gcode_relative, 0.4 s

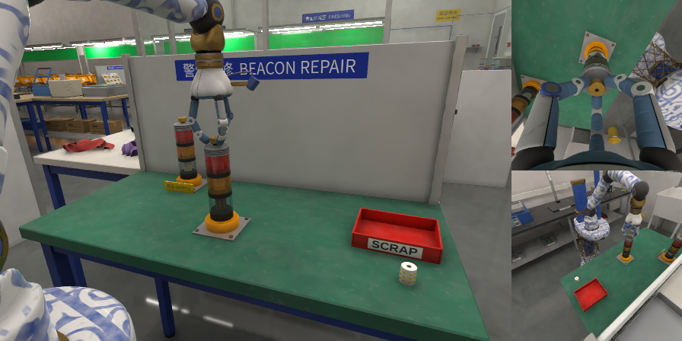R 551 70 230, 0 -1 -100, -100 1 0, 26, tips 0 -20 147, 18 10 146, -18 11 146. Base. Camera 18 -374 389, 80 51 -33, 53 -85 -3

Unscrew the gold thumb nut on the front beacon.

G91 G1 X0.3 Y0.0 Z0.4 A0.0 B0.0 C5.7 S6.8
M100 (thumb) 0.0 13.7 -6.4
M100 (index) -15.9 -8.9 -8.5
M100 (middle) 16.1 -9.0 -8.5
